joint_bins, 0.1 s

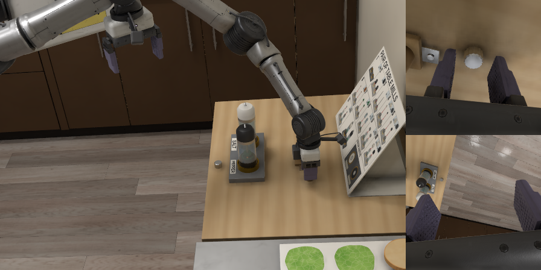R joints 94 8 -73 82 -88 108 -105, 524 34 1463, 0 0 -100, 0 -100 0, 94. L joints 31 44 -58 44 71 -53 -121, 447 527 873, -1 0 -100, 90 -43 0, 43. Torso joints 636. Base. Camera 1762 -337 2127, -76 31 -57, 44 89 -11

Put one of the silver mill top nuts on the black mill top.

128 128 128 128 128 128 128 255 129 123 129 118 129 130 122 115 128 128 128 128
